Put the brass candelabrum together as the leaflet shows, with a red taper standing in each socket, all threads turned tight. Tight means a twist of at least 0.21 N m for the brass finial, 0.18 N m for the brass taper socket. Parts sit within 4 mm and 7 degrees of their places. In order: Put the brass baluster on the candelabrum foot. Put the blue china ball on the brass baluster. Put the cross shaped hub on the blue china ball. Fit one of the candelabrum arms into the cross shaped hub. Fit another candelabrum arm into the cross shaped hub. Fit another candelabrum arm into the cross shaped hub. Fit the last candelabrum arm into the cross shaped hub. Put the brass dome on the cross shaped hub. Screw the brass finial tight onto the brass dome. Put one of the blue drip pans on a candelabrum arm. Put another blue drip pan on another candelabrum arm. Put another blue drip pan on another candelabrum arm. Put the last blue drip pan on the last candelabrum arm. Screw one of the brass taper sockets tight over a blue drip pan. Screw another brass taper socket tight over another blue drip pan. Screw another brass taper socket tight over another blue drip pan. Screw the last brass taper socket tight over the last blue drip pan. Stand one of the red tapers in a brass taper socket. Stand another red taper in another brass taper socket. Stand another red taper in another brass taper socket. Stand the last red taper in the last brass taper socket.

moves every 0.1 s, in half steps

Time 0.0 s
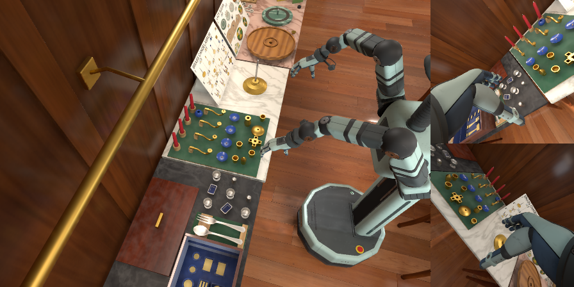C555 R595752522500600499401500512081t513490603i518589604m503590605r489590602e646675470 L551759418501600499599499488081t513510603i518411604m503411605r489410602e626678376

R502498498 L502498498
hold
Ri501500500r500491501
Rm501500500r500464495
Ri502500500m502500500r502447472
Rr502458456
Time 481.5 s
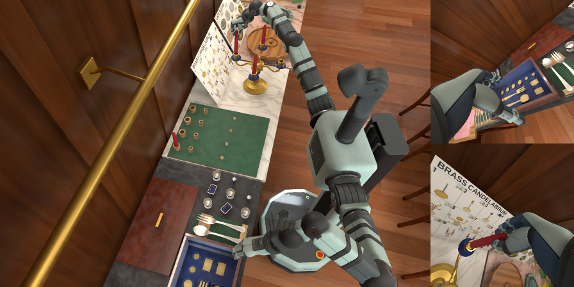C555 R516743594501600500420500560011t513527605i520551605m504550605r491536547e575704523 L520744316501600500600499504081t513510603i518411604m503411605r489410602e599711290

R504508498500500498500t500513496
R502508498
R502508498500500498500
R504510498
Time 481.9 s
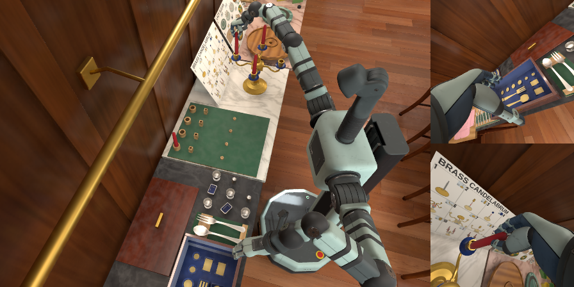C555 R516746594502600500420502560011t513527604i519551605m504550605r491536547e574704523 L520744316501600500600499504081t513510603i518411604m503411605r489410602e599711290

R504508498
R502508498
R502508498
R502510498
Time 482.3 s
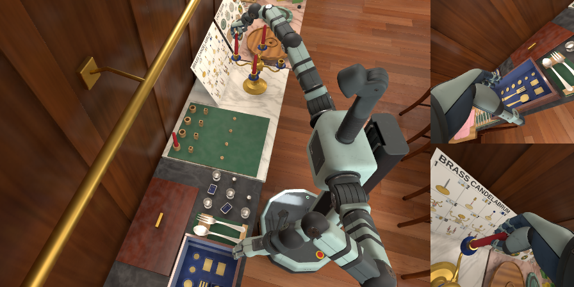C555 R516748594502600500420502560011t513527604i519551605m504550605r491536547e573704522 L520744316501600500600499504081t513510603i518411604m503411605r489410602e599711290

R502508498
R504508498
R504508498
R502508498
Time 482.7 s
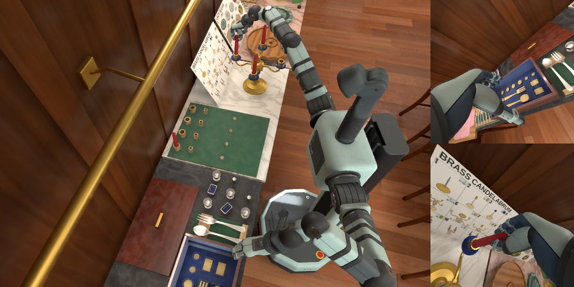C555 R516751594502600500420502560011t513527604i519551605m504550605r491536547e573704522 L520744316501600500600499504081t513510603i518411604m503411605r489410602e599711290

R502506498
hold
hold
Rt499510497m500494498
Rt500504499i500498499m500497499
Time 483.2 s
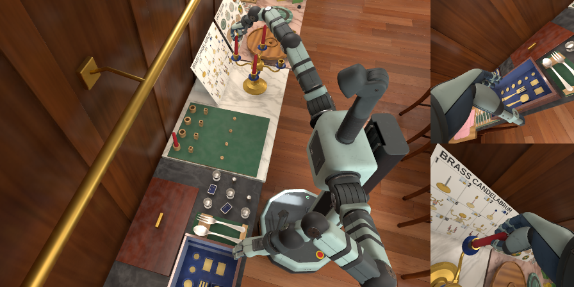C555 R516751594502600500420502560011t513527604i519551605m504550605r491536547e572704522 L520744316501600500600499504081t513510603i518411604m503411605r489410602e599711290

Rt500499500i500501500m500501500
hold
Ri500501500m500501500
Rt500499500i500501500m500501500
Rt500498500i500503500m500502500
Rt500494500i500506500m500507500r500499502
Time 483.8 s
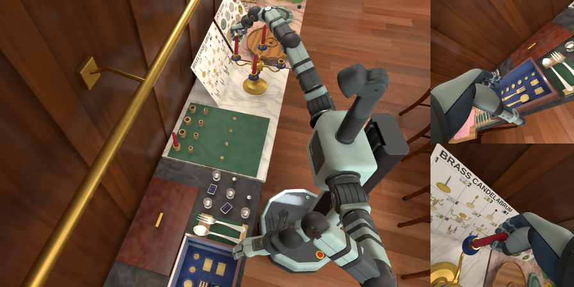C555 R516751594502600500420502560017t513524605i520554605m504553605r491536547e572704522 L520744316501600500600499504081t513510603i518411604m503411605r489410602e599711290

R502496498t500493500i500508500m500508500r500499504
Rm501506500r500498505
Ri500503500m501503500r500499505
Rr500499504
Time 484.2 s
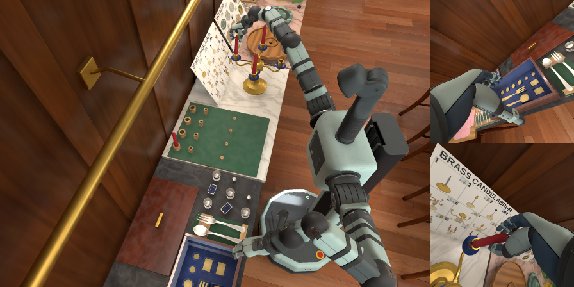C555 R516751594502600500420502560030t513518605i520561605m505560605r491534553e572704522 L520744316501600500600499504081t513510603i518411604m503411605r489410602e599711290

R502490498r500500503
R502478498
R502460498
R502444498
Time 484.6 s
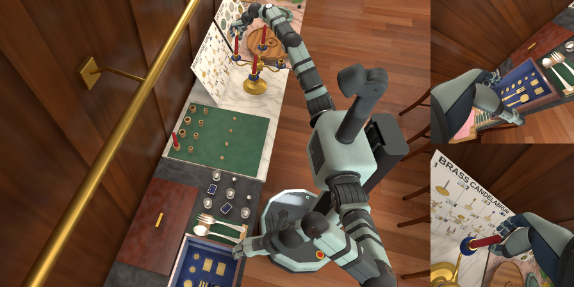C555 R516745594502600500420502560030t513518605i520561605m505560605r491534555e574704522 L520744316501600500600499504081t513510603i518411604m503411605r489410602e599711290

R496444490
R488460474
R468482448
R449502420
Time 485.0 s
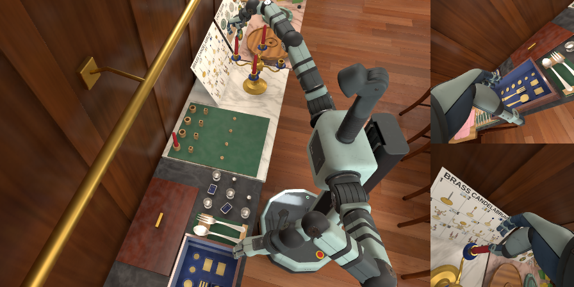C555 R511739586502600500420502560030t513518605i520561605m505560605r491534555e572699518 L520744317501600499600499504081t513510603i518411604m503411605r489410602e599711290

R439518402
R437526396
R437530398
R439532400
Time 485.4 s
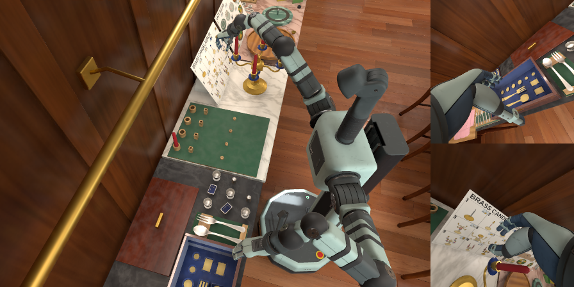C555 R497745564502600500420502560030t513518605i520561605m505560605r491534555e560690498 L520745316501600500600499504081t513510603i518411604m503411605r489410602e599711290

R439536402498500502500
R439536402e453508422
R439536402
R437538400
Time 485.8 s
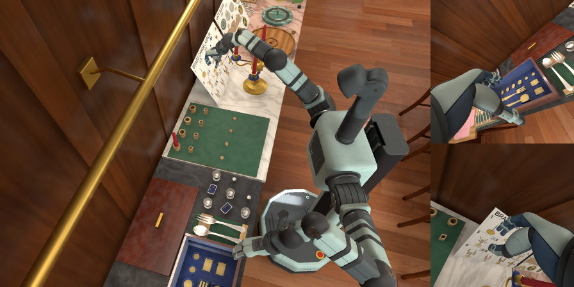C555 R483754542502600499420502560030t513518605i520561605m505560605r491534555e550691481 L520744316501600500600499504081t513510603i518411604m503411605r489410602e599711290

R437540402
R439540404
R439540404
R439540404
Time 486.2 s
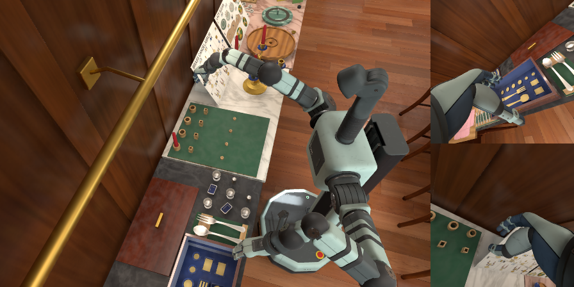C555 R469763520502600499420502560030t513518605i520561605m505560605r491534555e544696467 L520744316501600500600499504081t513510603i518411604m503411605r489410602e599711290

R439542404500500502500
R439544404
R439542404
R439542404
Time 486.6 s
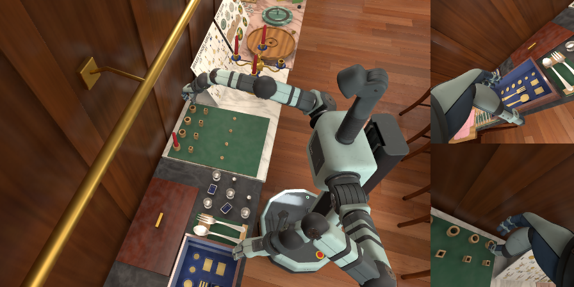C555 R456773498502600499420502560030t513518605i520561605m505560605r491534555e539703458 L520745316501600500600499504081t513510603i518411604m503411605r489410602e599711290

R439544404
R439546406500500502500
R443546410
R447544416
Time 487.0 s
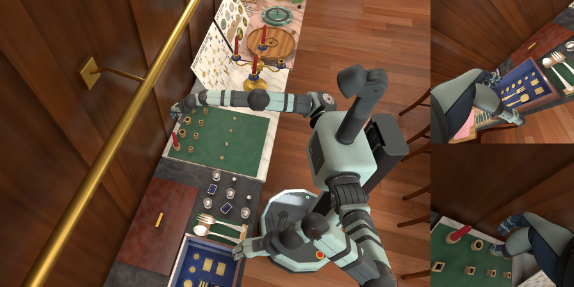C555 R443784477502600499420502560030t513518605i520561605m505560605r491534555e534716453 L520745316501600500600499504081t513510603i518411604m503411605r489410602e599712290

R458538434
R472530456
R486518478
R498506492
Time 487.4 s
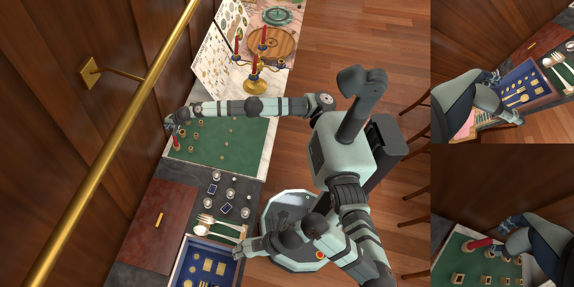C555 R437790468501600499420502560030t513518605i520561605m505560605r491534555e530730456 L520745316501600500600499504081t513510603i518411604m503411605r489410602e599712290

hold
hold
hold
hold
hold
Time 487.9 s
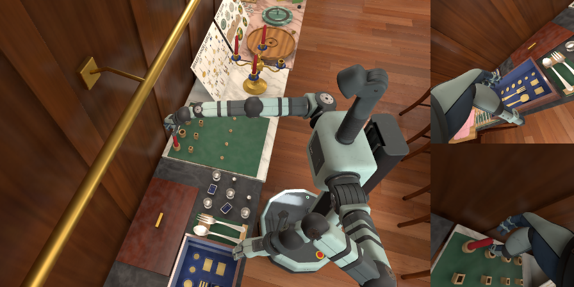C555 R437790468501600499420501560030t513518605i520561605m505560605r491534555e530730456 L520745316501600500600499504081t513510603i518411604m503411605r489410602e599712290

R506500506
R508500508
hold
hold
hold
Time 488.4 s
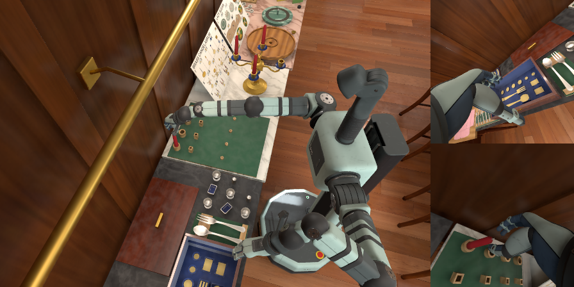C555 R437790469501600499420501560030t513518605i520561605m505560605r491534555e531729455 L520745316501600500600499504081t513510603i518411604m503411605r489410602e599712290

R504526502500498502500
R504550502
R504552502
R504536502
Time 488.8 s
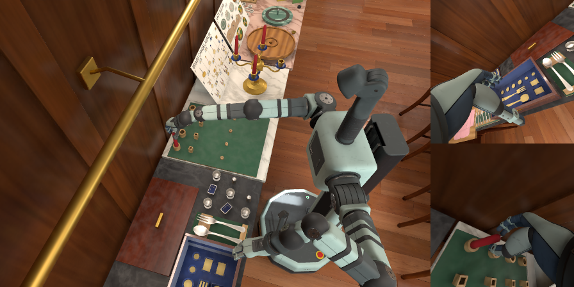C555 R437798469501600499419501559030t513518605i520561605m505560605r491534555e530734455 L520745316501600500600499504081t513510603i518411604m503411605r489410602e599712290

R504518502
hold
hold
hold
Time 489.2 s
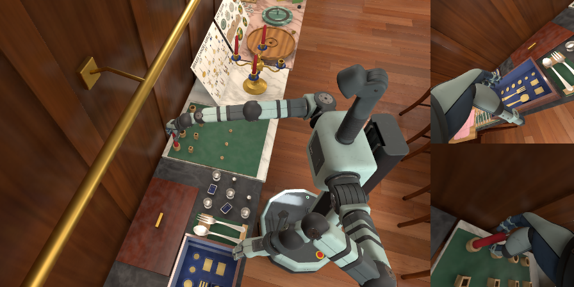C555 R437800469500600499419501559030t513518605i520561605m505560605r491534555e530735455 L520745316501600500600499504081t513510603i518411604m503411605r489410602e599712290

R504502502t500503500i500498500m500499500
R504504502t500506500i500495500m500495500
Ri500495500
Rt500505500i500495500m500495500
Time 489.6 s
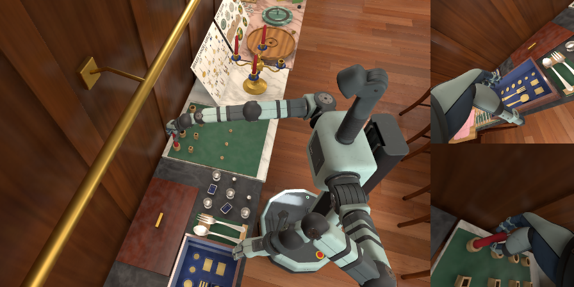C555 R437801469500600499419501559022t513522605i520557605m505557605r491534555e530736455 L520745316501600500600499504081t513510603i518411604m503411605r489410602e599712290

Rt500505500i500495500m500495500
Rt500505500i500495500m500495500
Rt500505500i500495500m500495500
Rt500500499i500498500m500497500
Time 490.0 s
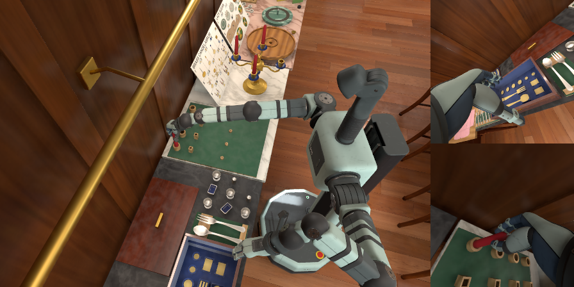C555 R437801469500600499419501559013t513526605i520552606m505551606r491534555e530736455 L520745316501600500600499504081t513510603i518411604m503411605r489410602e599712290

Rt500506498i500498499m500498499
Rt501511496i499496498m500497498r500500498
Rt501515495i499494498m500495497
Rr500500498
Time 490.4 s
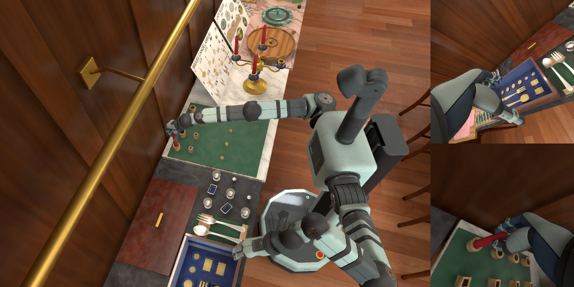C555 R437801469500600499419501559011t513528604i520551605m505551605r491534553e530736455 L520745316501600500600499504081t513510603i518411604m503411605r489410602e599712290

Rt501512496r500500498
Rr500500498
Rr500500498
R506498502500502500500
Rr500500498
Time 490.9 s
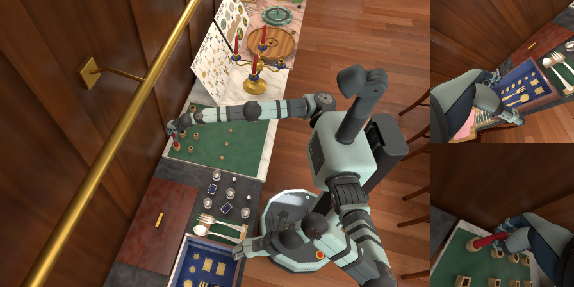C555 R437801469500600499420501560011t513528604i520551605m505551605r491534551e530736455 L520745316501600500600499504081t513510603i518411604m503411605r489410602e599712290

R504496502
R504482502
R506464502r500501498
R512442504e508448496
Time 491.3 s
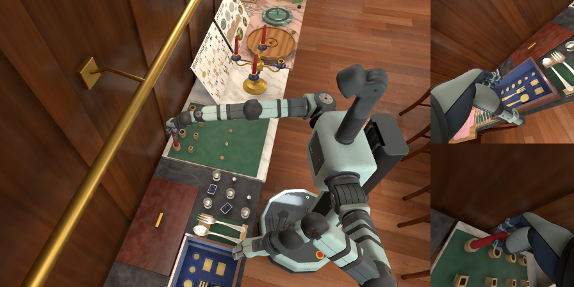C555 R437796469500600499420501560011t513528604i520551605m505551605r491535549e530733455 L520745316501600500600499504081t513510603i518411604m503411605r489410602e599712290

R524430508e514424496
R548430516e524402490
R568438525r500501499
R582442531
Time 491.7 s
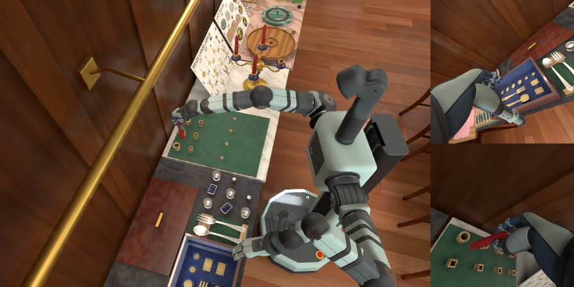C555 R448782473500600500420500560011t513528604i520551605m505551605r491536547e536711452 L520744316501600500600499504081t513510603i518411604m503411605r489410602e599712290

R596446541500500498500
R606448549
R610452555
R612456557e566430501
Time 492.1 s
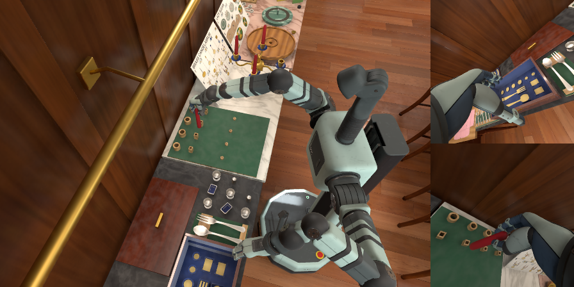C555 R470770484500600500420500560011t513528604i520551605m505551605r491536547e551690452 L520745316501600500600499504081t513510603i518411604m503411605r489410602e599712290

R610458561
R608460563
R608464565
R609466567
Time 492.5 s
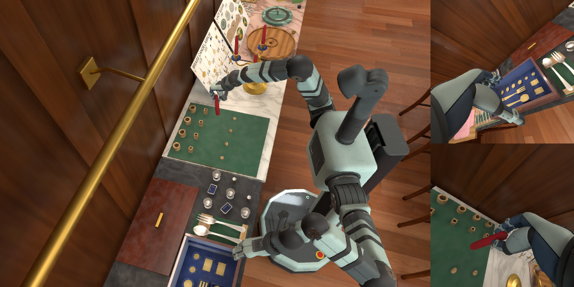C555 R494761498500600500420500560011t513528604i520551605m505551605r491536547e566677454 L520745316501600500600499504081t513510603i518411604m503411605r489410602e599711290

R607466571e564464520
R605468573e560472520
R605470573e548480512
R603472575e528490500
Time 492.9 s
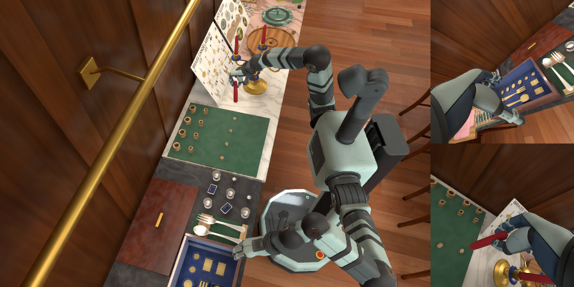C555 R516754514500600500420500560011t513528604i520551605m505551605r491536547e580670458 L520744316501600500600499504081t513510603i518411604m503411605r489410602e599711290

R601472577t502511497i499493498e508496498
R601472579e496500508
R599474583e488504524
R599476587e482506542
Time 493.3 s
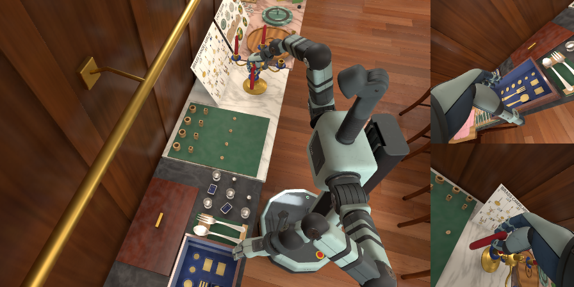C555 R537748531500600500420500560011t513528604i520551606m505551605r491536547e580670460 L520745316501600500600499504081t513510603i518411604m503411605r489410602e599711290

R597476589e478508558
R595478591e479510574
R595480593e483516588
R593482593e495520598
